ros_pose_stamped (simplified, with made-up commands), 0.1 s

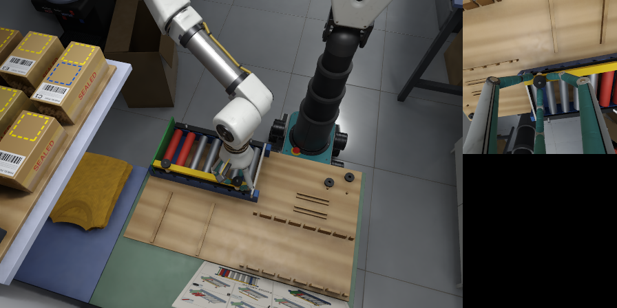R 530 -221 893, 0 1 -100, -66 -75 -1, 34, tips 0 -23 200, 21 12 200, -20 12 199. Base. Camera 921 -117 1765, -47 -14 -87, -26 96 -2
pose: {position: {x: 0.5303, y: -0.2212, z: 0.8930}, orientation: {x: -0.935, y: 0.353, z: 0.002, w: 0.004}}
gripper: {position: 0.0343}
thumb: {thumb_x: 0.0000, thumb_y: -0.0234, thumb_z: 0.1997}
index: {index_x: 0.0206, index_y: 0.0116, index_z: 0.1999}
middle: {middle_x: -0.0204, middle_y: 0.0118, middle_z: 0.1994}
base: {forward: 0.0000, left: 0.0000, turn_left: 0.000}

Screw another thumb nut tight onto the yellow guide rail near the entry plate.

pose: {position: {x: 0.5304, y: -0.2210, z: 0.8927}, orientation: {x: -0.934, y: 0.357, z: 0.003, w: 0.004}}
gripper: {position: 0.0245}
thumb: {thumb_x: 0.0000, thumb_y: -0.0174, thumb_z: 0.1997}
index: {index_x: 0.0164, index_y: 0.0091, index_z: 0.1999}
middle: {middle_x: -0.0169, middle_y: 0.0100, middle_z: 0.2002}
